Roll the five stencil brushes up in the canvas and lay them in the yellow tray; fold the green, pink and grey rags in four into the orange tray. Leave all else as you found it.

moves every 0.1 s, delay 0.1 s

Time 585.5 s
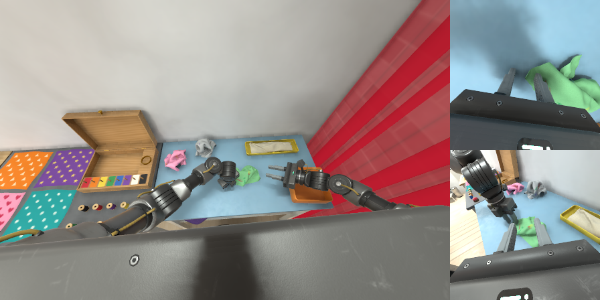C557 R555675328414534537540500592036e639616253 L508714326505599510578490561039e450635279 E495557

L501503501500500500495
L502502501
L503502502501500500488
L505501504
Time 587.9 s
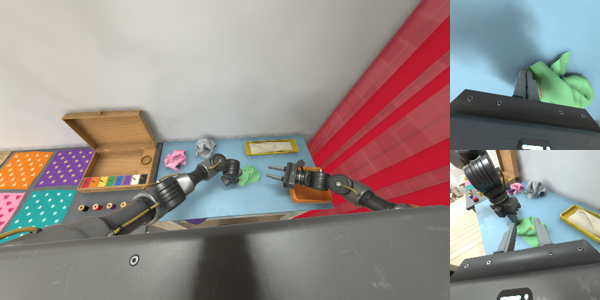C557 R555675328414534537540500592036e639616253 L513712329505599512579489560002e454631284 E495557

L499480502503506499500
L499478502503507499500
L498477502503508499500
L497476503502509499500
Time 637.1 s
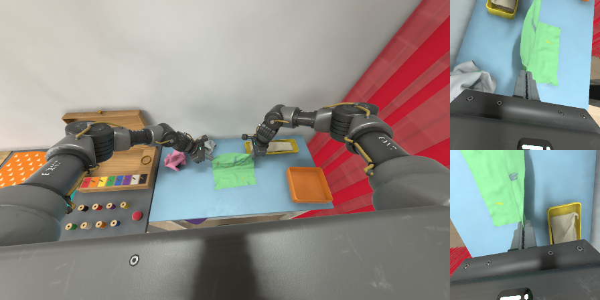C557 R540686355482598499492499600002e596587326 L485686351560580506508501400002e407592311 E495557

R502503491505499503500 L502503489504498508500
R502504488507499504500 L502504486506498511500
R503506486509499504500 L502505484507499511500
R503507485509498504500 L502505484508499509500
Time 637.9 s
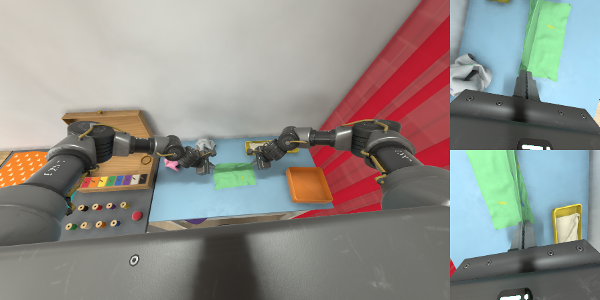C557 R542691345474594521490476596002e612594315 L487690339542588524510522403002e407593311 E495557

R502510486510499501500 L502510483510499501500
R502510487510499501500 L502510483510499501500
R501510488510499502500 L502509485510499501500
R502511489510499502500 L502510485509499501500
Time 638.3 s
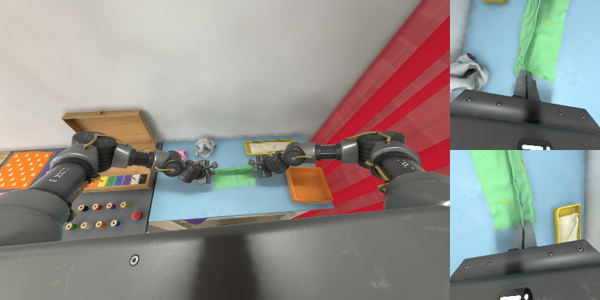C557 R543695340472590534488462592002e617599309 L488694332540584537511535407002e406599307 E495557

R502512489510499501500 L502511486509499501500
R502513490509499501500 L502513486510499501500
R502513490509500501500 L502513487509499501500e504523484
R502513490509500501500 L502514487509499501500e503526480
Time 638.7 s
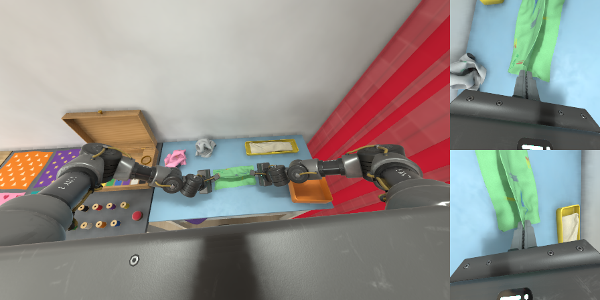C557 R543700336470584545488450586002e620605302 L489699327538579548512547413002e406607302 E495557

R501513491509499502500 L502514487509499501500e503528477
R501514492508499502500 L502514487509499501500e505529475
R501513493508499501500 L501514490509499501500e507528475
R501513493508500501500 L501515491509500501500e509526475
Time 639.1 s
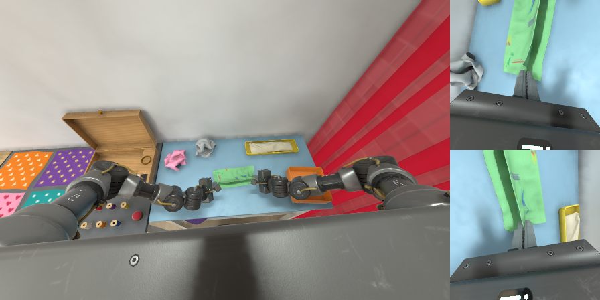C557 R544706332468578554488440579002e620612295 L490705321536573558512558419002e408619293 E495557

R501511495507500501500 L501513493508500501500e509522478
R501508497505500501500 L501510495506500500500e508517482
R500504499 L501506497504500500500e505511487
R499503499501500500500 Le502507491
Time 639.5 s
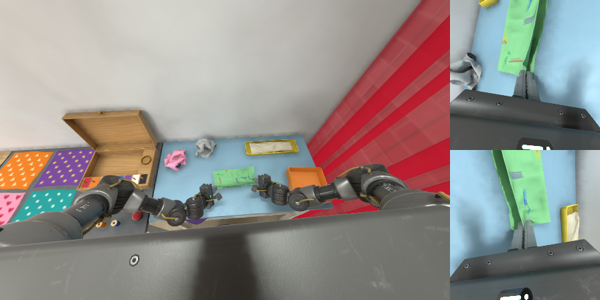C557 R544710330466572560489434574002e618618291 L490710319535568565511566425002e411628284 E495557

L500501499
hold
hold
hold
R501499500500500500522 L500500500501500500522
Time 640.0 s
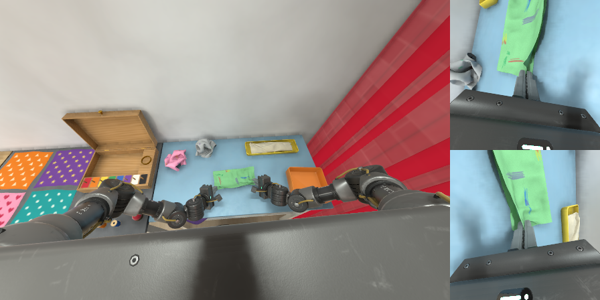C557 R544711330467572561489433574002e617619290 L490711318535567565511566426002e411629282 E495557

hold
hold
L500499500
hold
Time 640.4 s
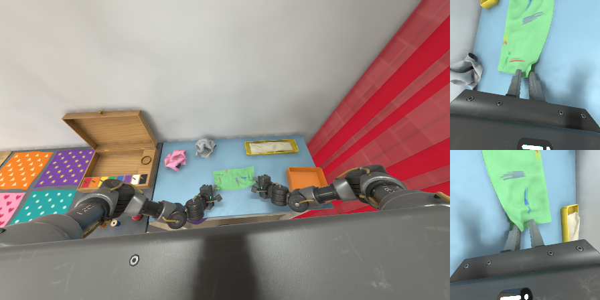C557 R544711330467572561489433573023e617619290 L490710319535566566512567427022e411630282 E495557

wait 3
R500500499
R500499499 L499500498
R500497499 L499499498
R500495499 L499497498e496501497
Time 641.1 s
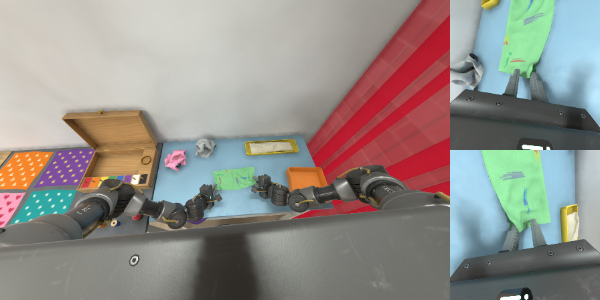C557 R545710330467572561489433573023e617619290 L490710319535566566511567427023e411629282 E495557

R500494498 L499495498e494502495
R501493497 L499494497e493502494
R502491496 L498492496e493501495
R504489494 L496489493
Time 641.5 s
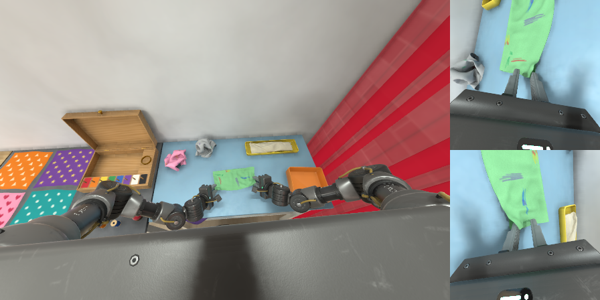C557 R545708329467572561489433574024e619617290 L489708318535567566511567426024e409630280 E495557

R505488492 L495488492
R504487492500501500500e508493499 L495488491500500500500
R504489493498503501500 L492489492499500500500
R503491496495506502500 L488490494497501499500
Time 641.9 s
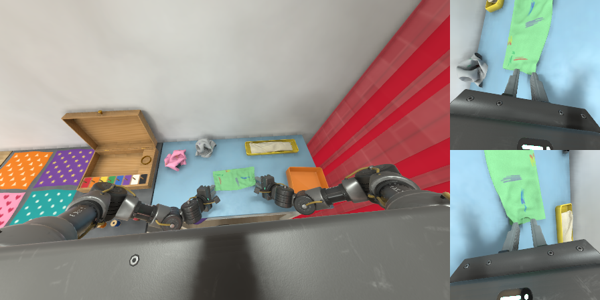C557 R546703326467572560489433574024e623615289 L488703314535567566511567426024e405629279 E495557

R502494498493508503503 L484493496496501498500
R502496501491510504500 L480495497495502498500
R502498501490511504504 L478496498494502498503
R501497501489512505500 L478495499494502498500e475479506
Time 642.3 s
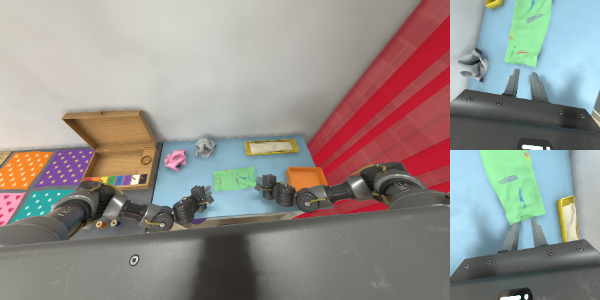C557 R548700325470577557500440580027e625612290 L481700312537570561511562423024e396624279 E495557

R500498500489512505500 L478496498494502498500
R501498501489512504500 L478496498494503499500
R501498501489512504500 L478496498494503498500
R501497501489512504503 L478495498494502498500
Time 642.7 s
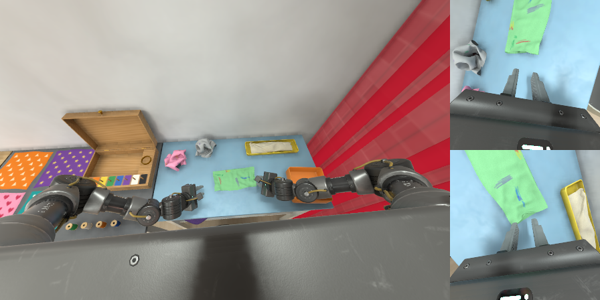C557 R548699325474583549519454587028e626609292 L472698311541574554510555417027e386616281 E495557

R501497501489512504504 L478496498494502498500
R501497501490511504500e498493510 L478496498494502498503
R501497500490511505500 L479496498494503498500
R501497500489512505500 L481496498494503498500
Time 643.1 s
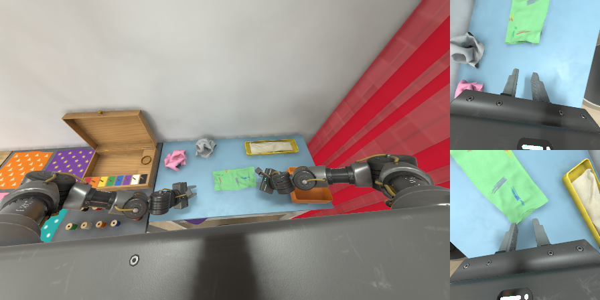C557 R549698326477588541536469588032e626607295 L463696311544576547509548413028e377608280 E495557

R501497501489512504500 L486497499496502499500
R500498501489512504503 L491498499
R500498501490513504504 L496499500499500500500
R500499502491514503500 L498500500499500500500
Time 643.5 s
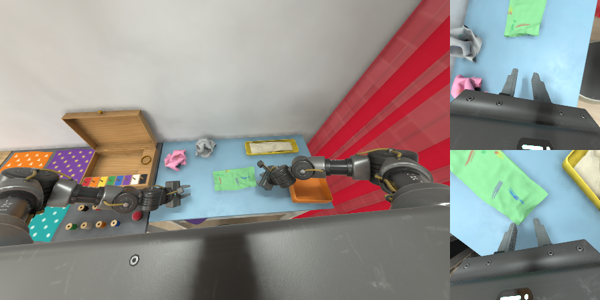C557 R549697326477592531553485584035e625605298 L456695310547578541507543410030e372602280 E495557

R499501504492514502500
R498503505493515501500
R499504505494515500500
R499503506495515500503
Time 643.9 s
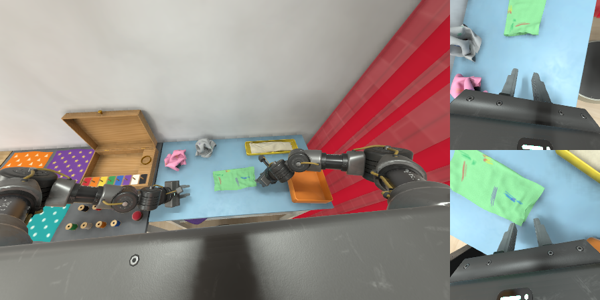C557 R549697328479595524570497572036e621605300 L456695310547579540507542409030e372601280 E495557

R499503505495516500500
R499504505495516500500e488502508
R498504505495515500500
R498503506495515500500
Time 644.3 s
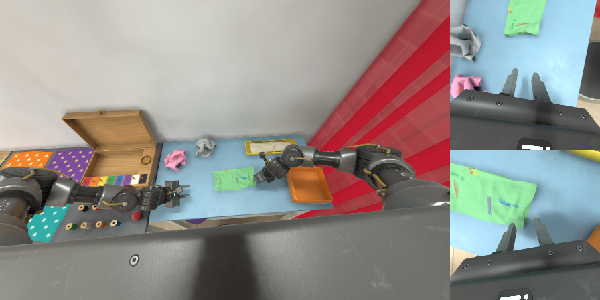C557 R548699330484597521584502554039e617607303 L456695310547579540507542410030e372601280 E495557

R498503506495516500500
R499503506495516500503
R499504505495515500500
R499503505495514500500
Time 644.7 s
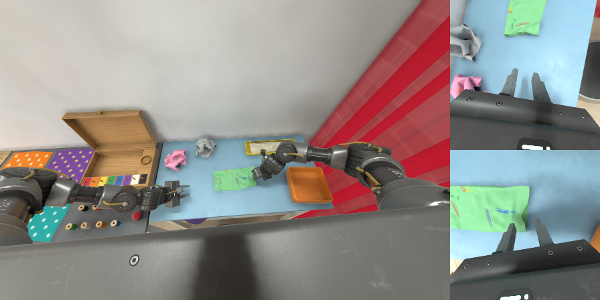C557 R547700332489598517594505533040e612609305 L456695310547579540507542410030e372601280 E495557

R499502503496511500500
R499501502498507500500
R500501501499503500500
hold
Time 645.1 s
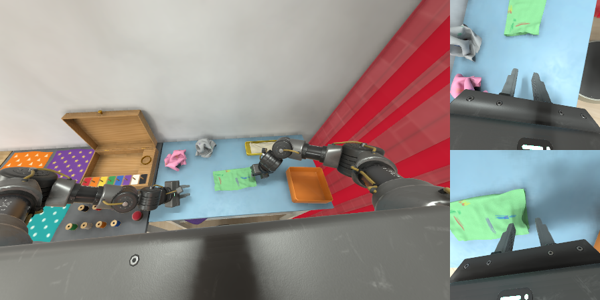C557 R547701334491599513598507517042e609610306 L456695310547579540507542409030e372601280 E495557

hold
hold
R499501500
R499503500500501500500
R498507501
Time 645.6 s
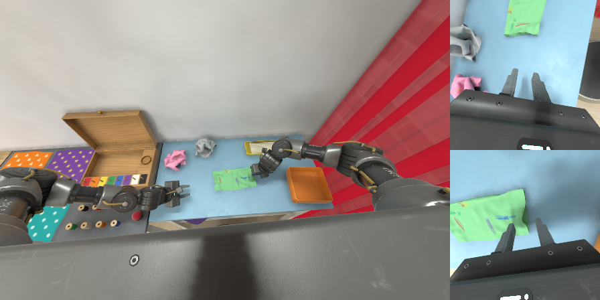C557 R547701334491599513598507516042e609610306 L456695310547579540507542410030e372601280 E495557

R498511502500501500500
R497513502500501500500
R497513501
R497513501500501500500
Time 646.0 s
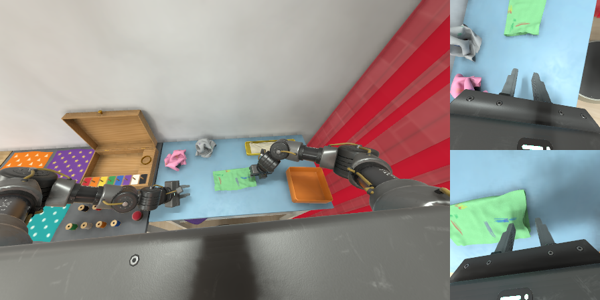C557 R546705335491599513599507515042e606612306 L456695310547579540507542410030e372601280 E495557

R499513501
R500513500
R500512500
R500509500
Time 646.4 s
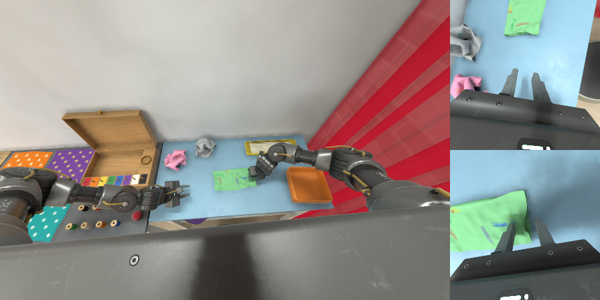C557 R545711335491599512599507514042e604615305 L456695310547579540507542410030e372601280 E495557

R500505500
hold
hold
hold
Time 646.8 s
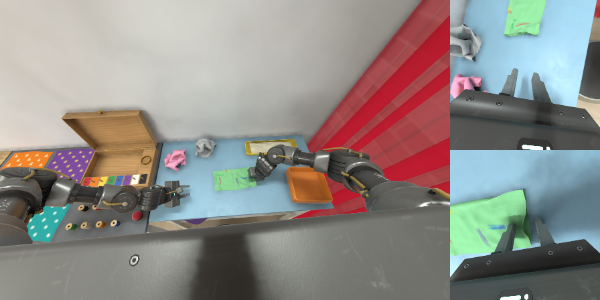C557 R545714335491599513599507514042e603616304 L456695310547579540507542410030e372601280 E495557

R500500500
R500501500
R499502500
R499502500
R499502500500501500494
R497502500
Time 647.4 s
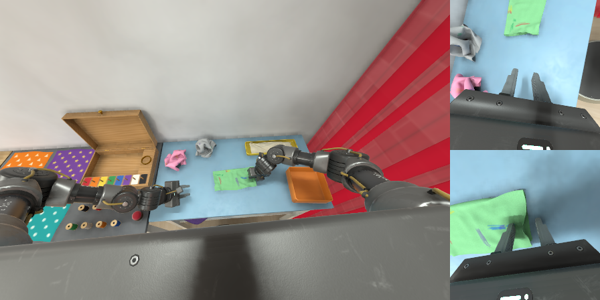C557 R545714335492599513599506514042e603616305 L456695310547579540507542410030e372601280 E495557

R496502499500500500488
R494501499
R495501499500500501494
R495501499
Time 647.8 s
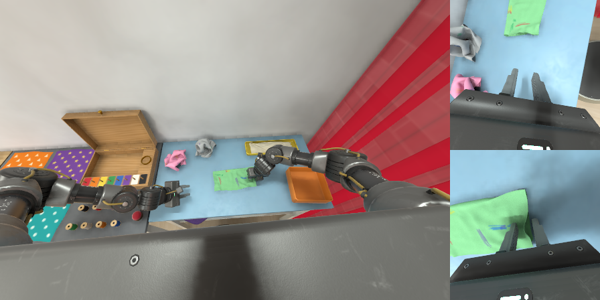C557 R544714335492599513599506513025e602617305 L456695310547579540507542410030e372601280 E495557

R495501499500500501490
R495501500500500501490
R495501500500500500492
R492501499500500500493
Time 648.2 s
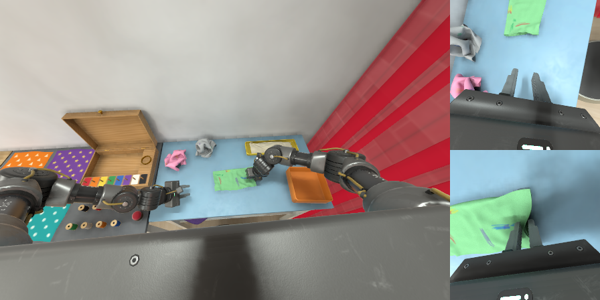C557 R542714335491599513599507513008e601617305 L456695310547579540507542410030e372601280 E495557

R493502499500500500495
hold
hold
hold
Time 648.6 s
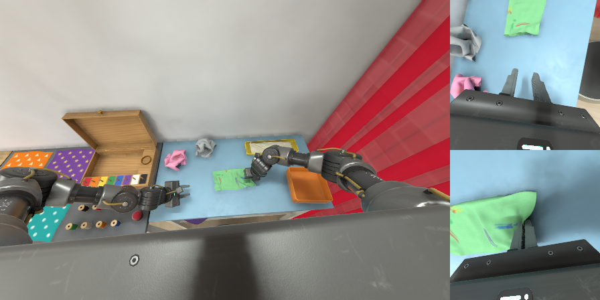C557 R540714335492599513599507513003e599618305 L456695310547579540507542410030e372601280 E495557

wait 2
R500501500
R500499500
R499496500
R499491500
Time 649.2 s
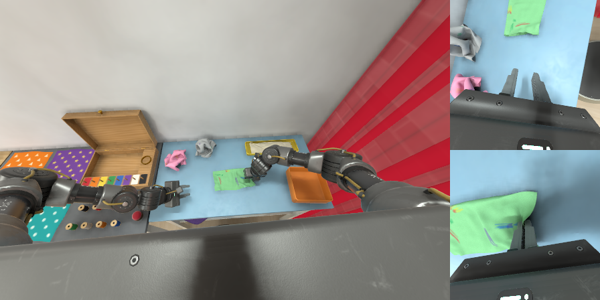C557 R540714335491599513599507513003e599618305 L456695310547579540507542410030e372601280 E495557

R498487499
R496484499500501499500
R495483500
R494484500
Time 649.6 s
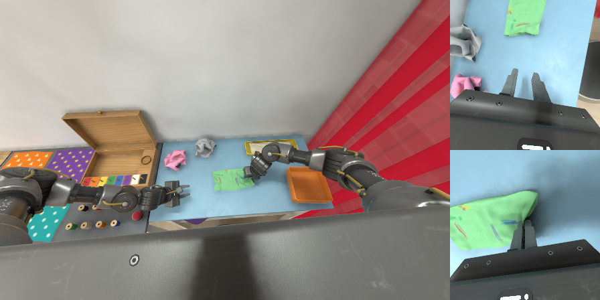C557 R538708334492599513599506513003e599616306 L456695310547579540507542410030e372601280 E495557

R492486499500500499500
R490487499
R489487499500500499500
R488487499500500499500
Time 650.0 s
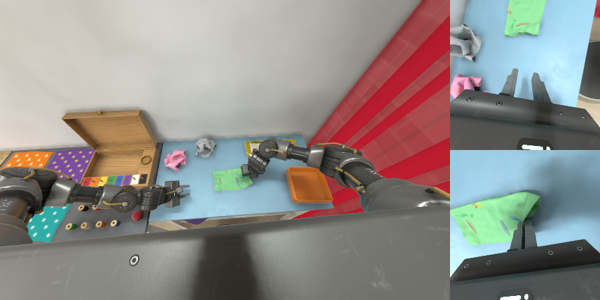C557 R535702334493599513599505513003e597615308 L456695310547579540507542410030e372601280 E495557

R488487498500500498500
R487489498
R486491498500500498500
R486493499e482496509
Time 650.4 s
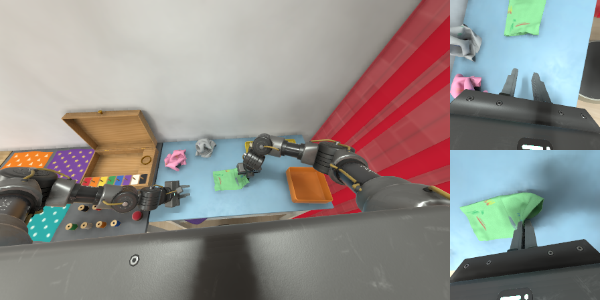C557 R530697333495599513599503513003e592614311 L456695310547579540507542410030e372601280 E495557

R484494499500500498500e481496509
R484494498500500498500e479494510
R484494497500501498500e479491512
R485494498500501498500e480492510
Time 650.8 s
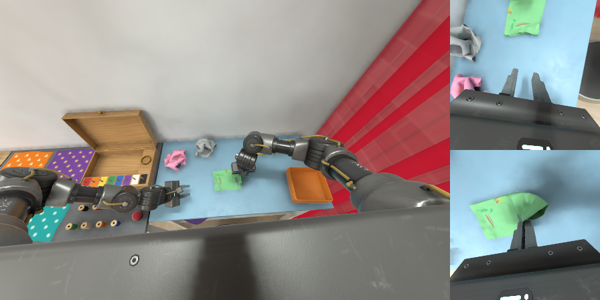C557 R523694333498599514599500512003e585613315 L456695310547579540507542410030e372601280 E495557

R486496498e482494508
R490497499500500499500e486494506
R494498499e490494506
R497498500e494494505
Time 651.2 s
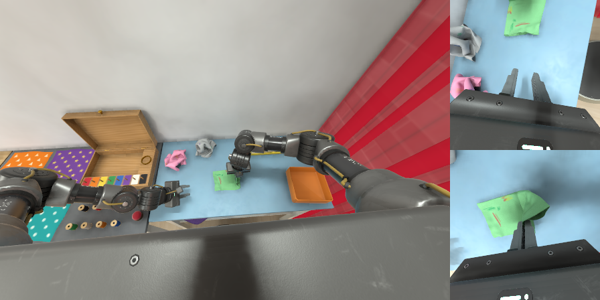C557 R518693332500599514599498512003e577610318 L456695310547579540507542410030e372601280 E495557

hold
hold
hold
hold
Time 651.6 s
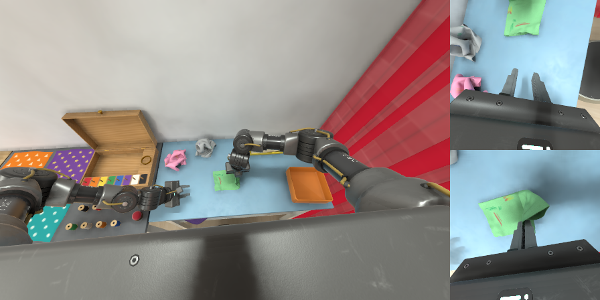C557 R517692332500599514599498512003e576608319 L456695310547579540507542410030e372601280 E495557

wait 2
R499500499
R498500499500500499500
R495501499
R492501499
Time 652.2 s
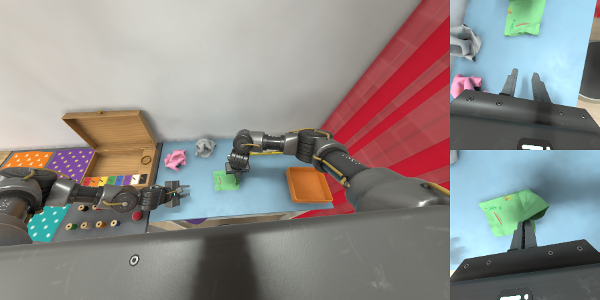C557 R517692332500599514599498512003e575608319 L456695310547579540507542410030e372601280 E495557

R489502498500500499500
R487502498501500498500
R486503498
R485503498500500499500
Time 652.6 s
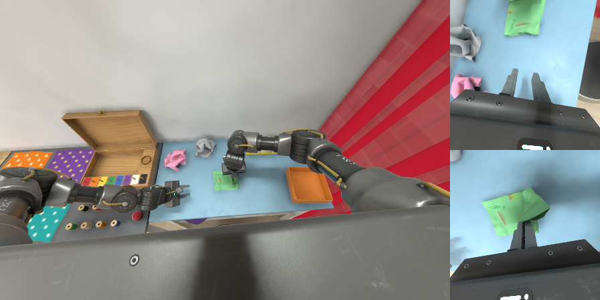C557 R513693331502599514599496512003e570609319 L456695310547579540507542410030e372601280 E495557

R485503498500500499500
R486503497500500498500
R486503497
R487504498500501499500
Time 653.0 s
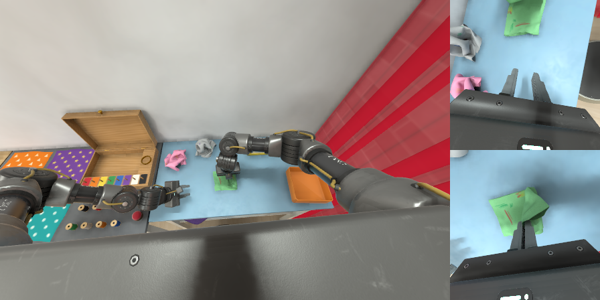C557 R506694330504599514599494512003e562609319 L456695310547579540507542409030e372601280 E495557

R488507498501501499500
R488509498501500498500
R488510498
R489510499500500499500
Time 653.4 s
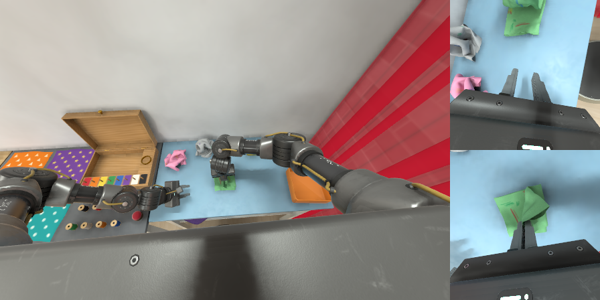C557 R501697329506599515599492511003e555611317 L456695310547579540507542410030e372601280 E495557

R490510499
R491510499500500499500
R492512498
R494513499
